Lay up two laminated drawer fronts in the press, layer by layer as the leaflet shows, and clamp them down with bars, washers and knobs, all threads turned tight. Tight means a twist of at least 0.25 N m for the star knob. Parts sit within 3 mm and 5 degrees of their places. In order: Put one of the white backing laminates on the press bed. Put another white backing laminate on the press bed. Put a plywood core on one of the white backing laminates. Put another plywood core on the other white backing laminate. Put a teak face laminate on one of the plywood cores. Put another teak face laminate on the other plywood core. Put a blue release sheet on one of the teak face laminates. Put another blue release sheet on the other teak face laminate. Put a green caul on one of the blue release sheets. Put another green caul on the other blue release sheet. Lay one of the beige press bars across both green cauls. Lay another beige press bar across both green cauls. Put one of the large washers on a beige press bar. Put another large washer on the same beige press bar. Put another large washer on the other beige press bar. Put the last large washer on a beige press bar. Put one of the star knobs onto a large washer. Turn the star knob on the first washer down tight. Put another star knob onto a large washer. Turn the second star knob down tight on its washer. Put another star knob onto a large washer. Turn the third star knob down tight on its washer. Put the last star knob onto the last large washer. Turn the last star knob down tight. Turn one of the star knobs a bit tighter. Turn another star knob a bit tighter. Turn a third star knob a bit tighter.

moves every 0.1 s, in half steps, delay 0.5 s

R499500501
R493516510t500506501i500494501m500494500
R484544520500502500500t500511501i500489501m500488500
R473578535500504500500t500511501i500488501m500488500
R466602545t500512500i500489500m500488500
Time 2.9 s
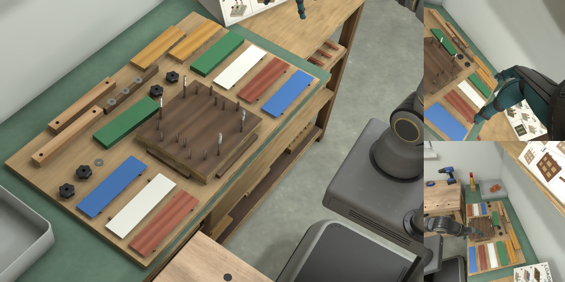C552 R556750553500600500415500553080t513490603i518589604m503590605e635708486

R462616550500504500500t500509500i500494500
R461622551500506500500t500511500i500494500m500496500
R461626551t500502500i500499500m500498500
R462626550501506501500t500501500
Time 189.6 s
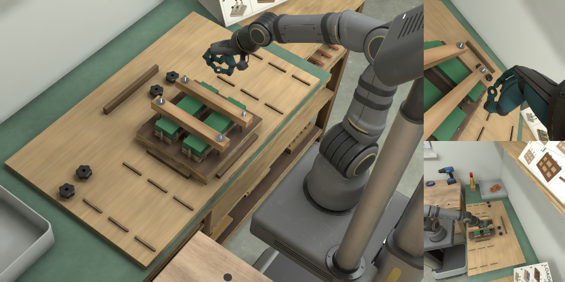C552 R521789536500600500414500552009t514524590i515555591m505537557e605714482

R520498461500452500500
R519498453500452500500
R516498447500452500500
R515498441499452498500
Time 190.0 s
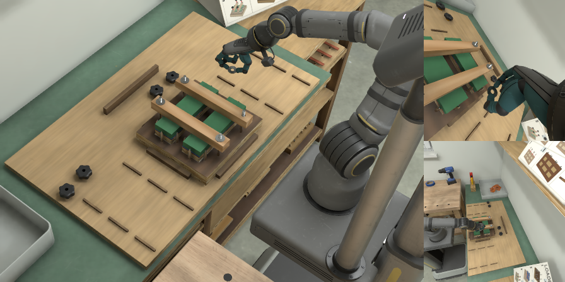C552 R528788533500600500403500524009t514524590i515555591m505537557e618721489

R512498436499452498500
R511500428497452499500
R508508431497456499500
R505526444497468499500
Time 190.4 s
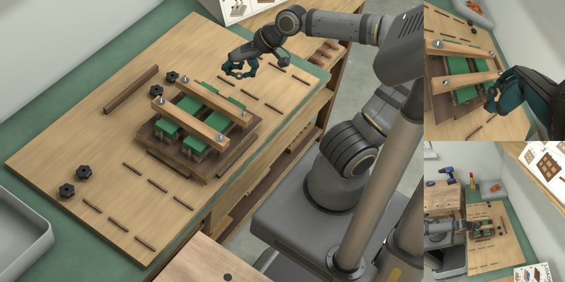C552 R531788527500600501400500500009t514524590i515555591m505537557e625728492

R503538462500478500500
R501534479500488500500
R500522491
hold
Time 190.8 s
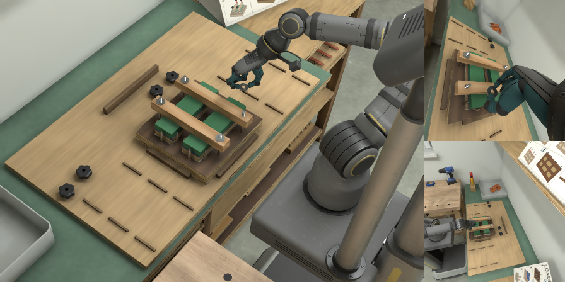C552 R534788516500600501404500474009t514524590i515555591m505537557e629733494

hold
hold
R499508503
R497516504
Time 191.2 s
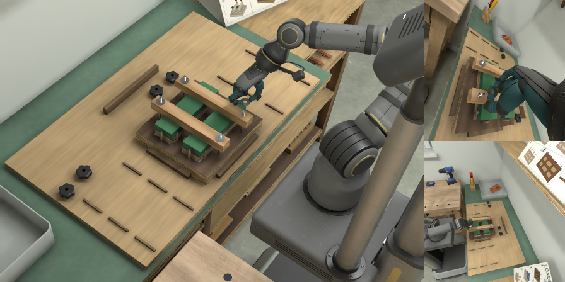C552 R534793510500600500408500461009t514524590i515555591m505537557e630735496

R496524502
R498526501
R498522501
R498516501
